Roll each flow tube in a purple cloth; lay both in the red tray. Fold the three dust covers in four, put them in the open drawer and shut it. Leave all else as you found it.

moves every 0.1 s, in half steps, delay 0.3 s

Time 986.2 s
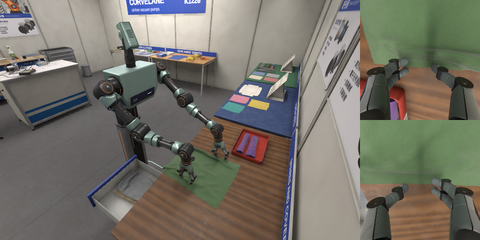C533 R501712410501600499582499443046t500468646i512531646m488531646e431650450 L568721465520597487420524555046t500532645i512469647m488469646e502629520

L500502517499502496500
L502502516499502496500t500503501
L502502516499500496500
L501502514499500496500t500504501
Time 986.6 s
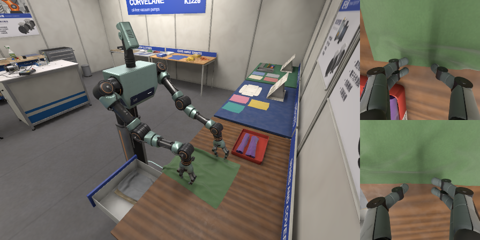C533 R501712410501600499582499443046t500468646i512531646m488531646e431650450 L569721467521597485420526554045t500531646i512469647m488469646e498637524

L499502515499500496500
L500502517
L502504516497500499500t500504500
L502504516497500497500
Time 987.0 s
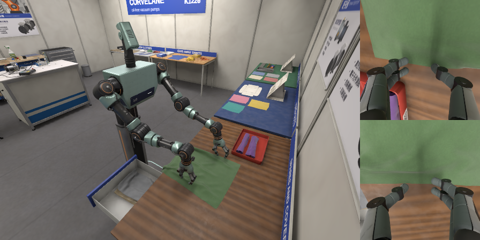C533 R501712410501600499582499443046t500468646i512531646m488531646e431650450 L570720469524596484421529554046t500532646i512469647m488469646e496641527

L502504516499500496500
L502504516499500496500
hold
hold
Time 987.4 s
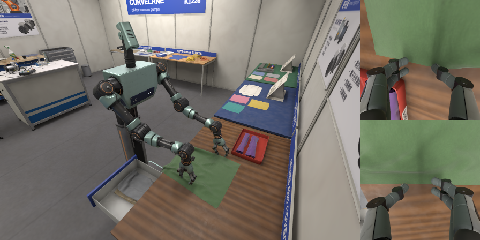C533 R501712410501600499582499443046t500468646i512531646m488531646e431650450 L571720472526595482421531553046t500532645i512469647m488469646e495644529

Lt500504501
hold
L496502506
L496498506
L493492505
L493488505
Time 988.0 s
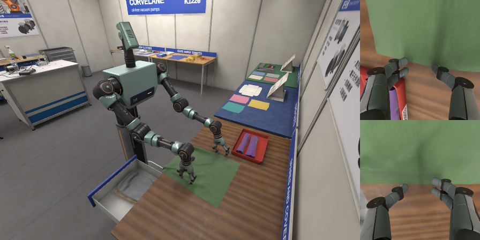C533 R501712410501600499582499443046t500468646i512531646m488531646e431650450 L571720473527595482422532553047t500533645i512469647m488469646e494645531

L491484504500500500500t500501500
L479484506505500507500t500498499
L463486510510500513500t500497499
L459484512511500517500
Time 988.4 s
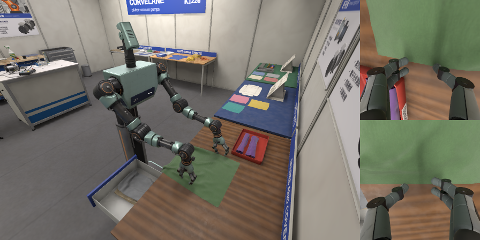C533 R501712410501600499582499443046t500468646i512531646m488531646e431650450 L571719474527595482422532553050t500536646i512469647m488469646e493647531

L458484512512500519500
L458486512513500516500
L456486513513500516500
R498498501 L456486513511500517500
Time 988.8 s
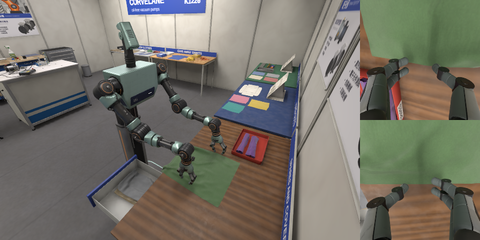C533 R501712410501600499582499443046t500468646i512531646m488531646e431650450 L564716476518597487419522555048t500534645i512469647m488469646e491648531

L459486512511500517500
L473492508
hold
hold
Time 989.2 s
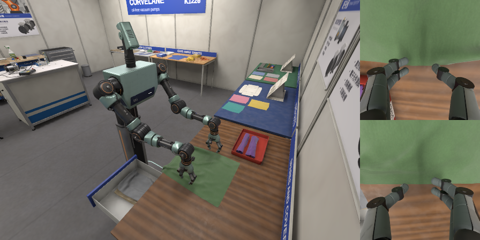C533 R501712410501600499582499443046t500468646i512531646m488531646e431650450 L555714478506600496418507556047t500533645i512469647m488469646e489648530

hold
R501510502 L496510501
R501522502 L494520502
R502526499 L493522503
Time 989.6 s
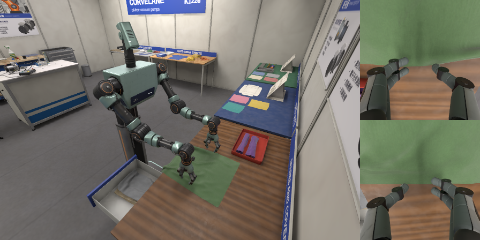C533 R501712410501600499582499443046t500468646i512531646m488531646e431650450 L552713479501600499417502556047t500533645i512469647m488469646e488648529

R502526499 L493522503
R500526500 L493524503
R501524502 L493522503
R501516502 L494514502
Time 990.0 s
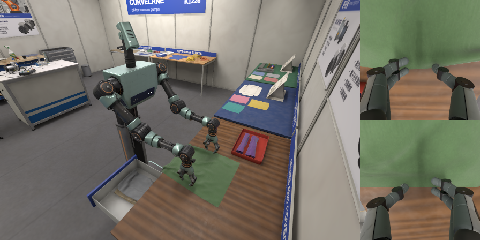C533 R502717410500600499582499443046t500468646i512531646m488531646e432649449 L551717479501600499417502556047t500533645i512469647m488469646e488649529

R498508501 L496506501
R498504501 L498502501
R498504501 L498502501
R498504501 L499504503
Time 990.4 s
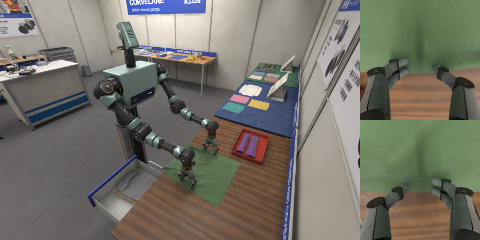C533 R503722410500600499582499443046t500468646i512531646m488531646e433647448 L550722480501600499417502556047t500533645i512469647m488469646e488649530

R498504501 L499504503
hold
R496502501
L498500501501500502500
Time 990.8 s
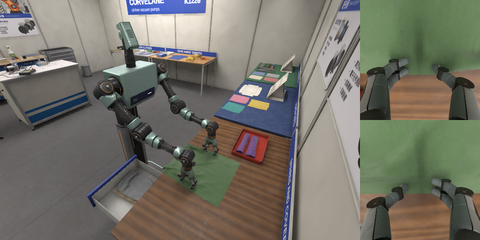C533 R503723410501600499582499443047t500467646i512531646m488531646e433647448 L550723480501600499417502556047t500533645i512469647m488469646e488649530

hold
Lm500499501
Rt500504500i500496500m500496500 Lt500496500i500504500m500503500
Rt500505500m500495500 Li500505500m500504500
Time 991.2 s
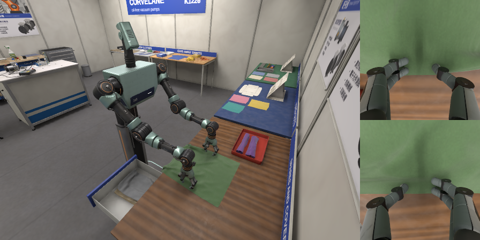C533 R503723410501600499582499443047t500467646i512531646m488531646e434647447 L550723480501600499417501556047t500533645i512469647m488469646e489648529

Rt500505500i500496500 Lt500496500i500505500m500505500
Rt500505500i500496500m500495500 Lt500495500i500505500
R496502501499500498500t500505500i500496500m500495500 Li500505500m500504500
Rt500505500i500496500 Lt500496500i500505500m500504500
Rt500505500i500496500m500495500 L498502501500500500500t500496500i500505500m500504500
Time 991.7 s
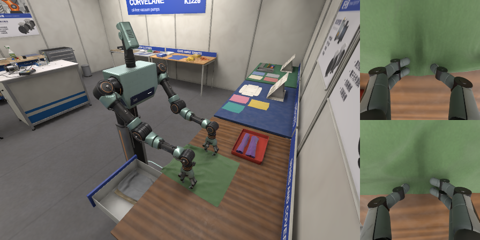C533 R503723410500600499582499443040t500470646i512527646m488527646e434647447 L550723480501600499417501556041t500530645i512472647m488471646e489648529

R498504501t500505500i500496500m500495500 Lt500496500i500505500m500504500
Rt500505500i500496500 Lt500496500i500505500m500504500
Rt500505500i500496500m500495500 L497502503t500496500i500505500m500504500
Rt500505500i500496500m500495500 Lt500496500i500505500m500504500
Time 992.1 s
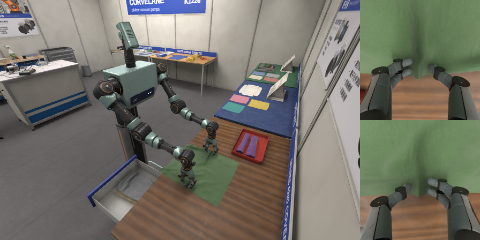C533 R503723410501600499582499443031t500475645i512523646m488522646e433647448 L550723479501600499417502556031t500525645i512477647m488476646e489648529

Rt500505500i500496500m500495500 Lt500496500i500505500m500504500
Rt500504500i500496500m500495500 Lt500496500i500505500m500504500
Rt500504500i500496500m500495500 Lt500496500i500505500m500504500
Rt500504500i500496500m500495500 Lt500496500i500505500m500504500
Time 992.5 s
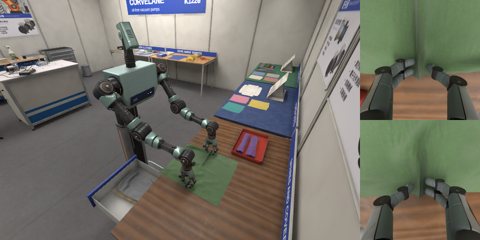C533 R503723410501600499582499443020t500480645i512518646m488517647e433647448 L550723480501600499417502556022t500521645i512482647m488480646e489648529

Rt500504500i500496500m500495500 L498502501499500498500t500495500i500505500
Rt500504500i500496500m500495500 Li500505500m500504500
Rt500504500i500496500m500495500 Lt500495500i500505500
Rt500504500i500496500m500495500 Lt500495500i500505500m500504501
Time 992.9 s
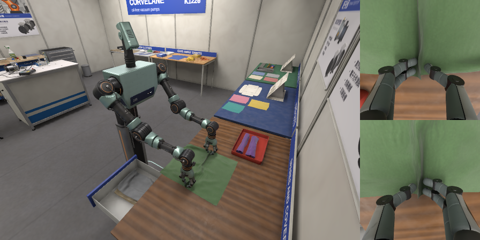C533 R503723410501600499582498443011t500485645i512514646m488512647e433647448 L550723480501600499417501556013t500517645i512487646m488484646e489648529

Rt500504500i500496500m500495500 Lt500495500i500505500m500504501
Rt500504500i500496500m500495500 Lt500494500i500506500m500504501
Rt500499500i500495500m500494500 Lt500494500i500506500m500506500
R496506501500500500500i500494500m500498499 Lt500498499i500506499m500507499
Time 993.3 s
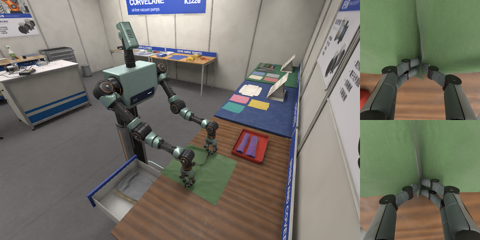C533 R503723410501600499582498443001t500490645i512509646m488506647e433647448 L550723480502600499417502556006t500513646i512492647m488488646e488649530

Ri500494500m500499499 Li500503499m500508499
Rt500501499i500496499m500498499 Lm500508499
Rt500511496i500492496m500490496 Lt500496499i500503499m500505499
Rt500521490i500485492m500483492 Lt500486494i500510495m500509495
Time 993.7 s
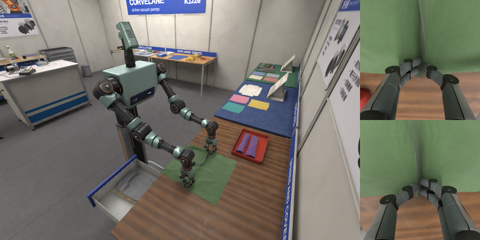C533 R503723410502600498582498443000t500488646i512507647m488504648e433647448 L550722480502600499417502556002t500512647i512494648m488491648e488648530

Rt500527485i500480488m500478488 Lt500476488i500518491m500516491
Lt500470483i500523487m500521488
hold
Ri500481489
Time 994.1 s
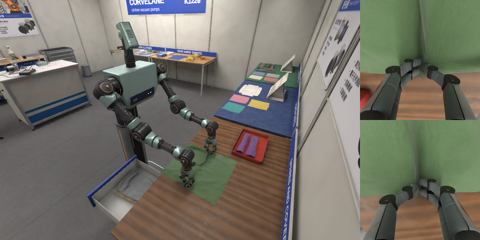C533 R503723410502600498582498443000t500489645i512505647m488504647e433647448 L550723479502600499417503556000t500512647i512496647m488494647e488648529

hold
hold
R494498502 L499498503
R494492502 L499492503
R499488503 L498488501
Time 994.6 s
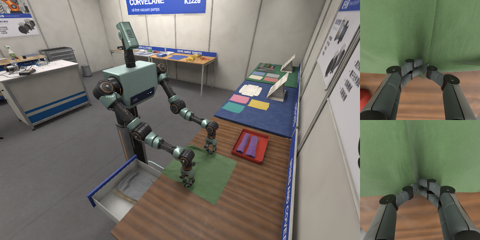C533 R503723410502600498582498443000t500489645i512504646m488504647e433647448 L550723479502600499417502556000t500511646i512498646m488495647e488649529

R499484503 L498484501501500502500
R498484501 L498482501
R496486501501500502500 L499484503
R498490501
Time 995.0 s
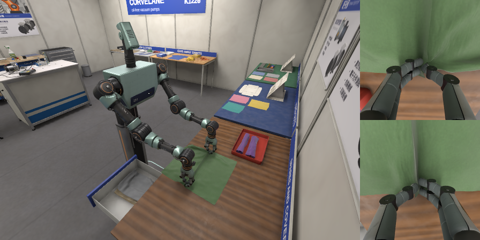C533 R503721410501600499582498443000t500489645i512504646m488504647e433648448 L550721479501600499417502556000t500510646i512498646m488495647e488649530

L498496501
hold
hold
hold
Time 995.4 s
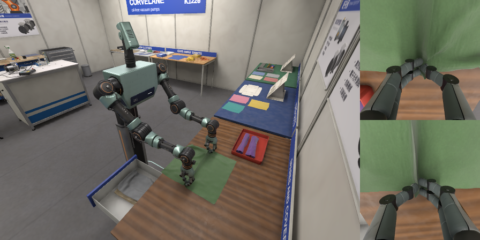C533 R503719410501600499582499443000t500489645i512504646m488504647e433648448 L550719480501600499417501556000t500509645i512498646m488497646e488649530

R498492501 L498492501
R498478501e503480497 L498478501e505478496
R497462503e502462499 L498464501e506460498
R497452503e502454499 L499452503e504452499
R496450501e501454497 L497448503e504454499
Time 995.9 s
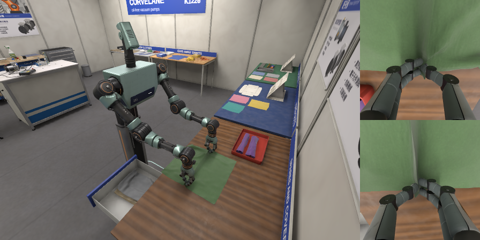C533 R503718410501600499582499443000t500489645i512504646m488504647e433648448 L550718479501600499417501556000t500509645i512498646m488497646e488649530

R498454501e503456497 L497454503e503456497
R498466501e504456494 L498468501e505456496
Re504468494 L498484501e507466495
R498496501
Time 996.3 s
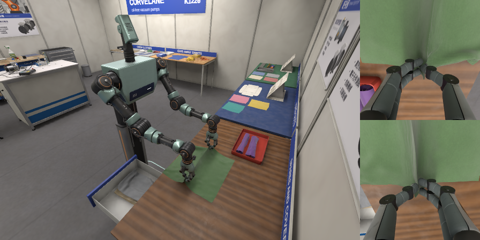C533 R503708410501600499582499443000t500489645i512504646m488504647e433640449 L550708480501600499417501556000t500509645i512498646m488497646e488641530

hold
hold
hold
hold
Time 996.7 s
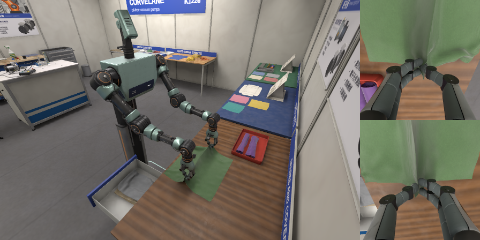C533 R503706410500600499582499443000t500489645i512504646m488504647e433634448 L550705479501600499417501556000t500509645i512498646m488497646e488635530

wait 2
R499476503499498496500 L499474503499500498500
R501454502497498493500 L497452503498500494500
R501446502497498493500 L496446506496498495500
R501446502498498494500 L494448507496498495500
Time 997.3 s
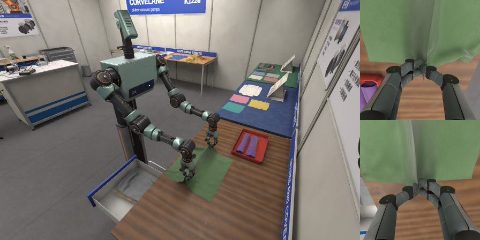C533 R503705410501600499582499443000t500489645i512504646m488504647e433634448 L550705480501600499417501556000t500509645i512498646m488497646e488635530

R503448501500498494500 L498448505498498494500
R504448500499498492500 L497448503498498494500
R504446500497498493500 L499446503496498495500
R505448502497496493500 L498448505496498495500
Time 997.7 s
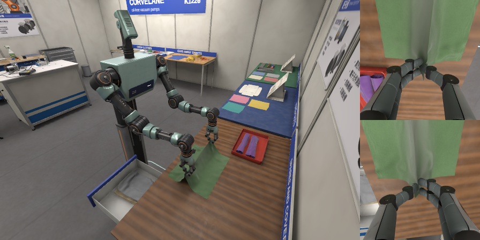C533 R503695410506600497583494445000t500489645i512504646m488504647e431637451 L550695480505600496417506555000t500509645i512498646m488497646e484638531

R516458502496492491500 L496460512494492496500
R529468504496486489500 L495468519492486497500
R538474504496484489500 L496474523492484497500
R540474504497484486500 L496474523492484495500
